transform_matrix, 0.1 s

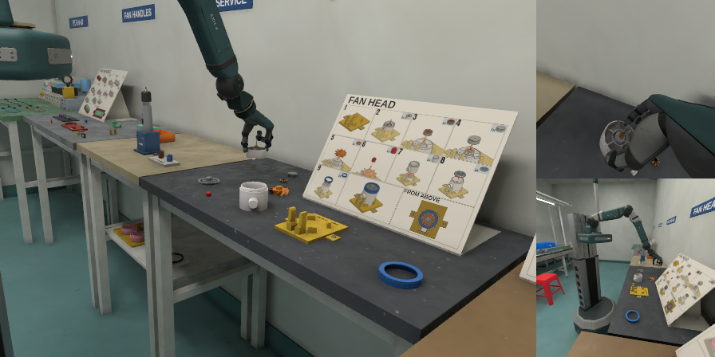R 616 349 84, -4 28 -96, 99 16 0, 36, tips 16 12 124, 15 81 125, 6 46 63. Base. Camera 321 -860 343, 26 93 -27, 97 -26 4
matrix: -0.157 0.987 -0.043 0.616 0.948 0.163 0.275 0.349 0.278 0.003 -0.960 0.084; gripper: 0.036; thumb: 0.016 0.012 0.124; index: 0.015 0.081 0.125; middle: 0.006 0.046 0.063
base: 0.000 0.000 0.000

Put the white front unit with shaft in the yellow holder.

matrix: -0.091 0.996 -0.023 0.623 0.956 0.094 0.277 0.300 0.278 0.003 -0.961 0.086; gripper: 0.021; thumb: 0.017 0.022 0.123; index: 0.015 0.070 0.124
